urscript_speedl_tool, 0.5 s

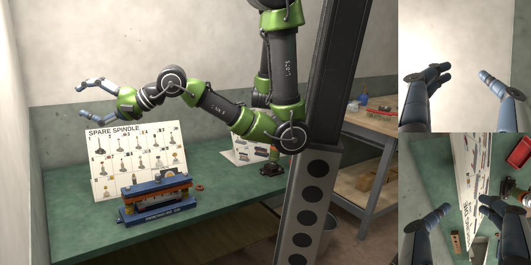R 354 408 1540, 0 100 0, 47 0 -89, 52, tips 0 -35 145, 12 34 146, -12 34 147. L -289 203 708, -100 -5 -2, -5 100 0, 50, tips 0 35 145, 12 -33 146, -12 -33 147. Base. Camera 1489, 2 37 93, 100 -4 0

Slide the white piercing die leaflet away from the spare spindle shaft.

speedl(in_tool([0.001, 0.001, 0.019, 0.00, 0.00, 0.00]), a=5) # right
rq_move(150) # right
set_thumb([0.000, 0.000, 0.000]) # right
set_index([0.000, 0.000, 0.000]) # right
set_middle([0.000, 0.000, 0.000]) # right
speedl(in_tool([0.000, 0.000, 0.001, 0.00, 0.00, 0.00]), a=5) # left
rq_move(153) # left
set_thumb([0.000, 0.000, 0.000]) # left
set_index([0.000, 0.000, 0.000]) # left
set_middle([0.000, 0.000, 0.000]) # left
set_base([0.000, 0.000, 0.000])
